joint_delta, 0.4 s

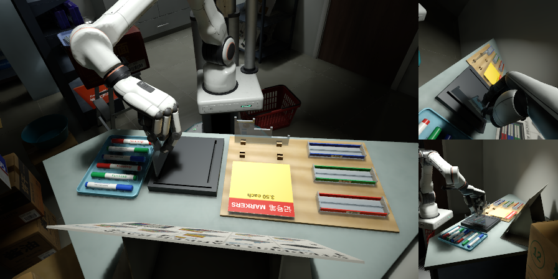R joints 34 20 85 13 95 -157, 614 -194 102, 29 -6 -95, 19 98 0, 0, tips 21 55 177, 34 77 178, 8 76 178, -15 61 80, -31 59 72. Torso joints 340. Base. Camera 1128 -48 593, -73 -2 -69, 4 100 -7

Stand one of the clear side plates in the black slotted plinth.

R507517485491534470500t501513496i498495498m499492496r500501500l501499500 B500500500
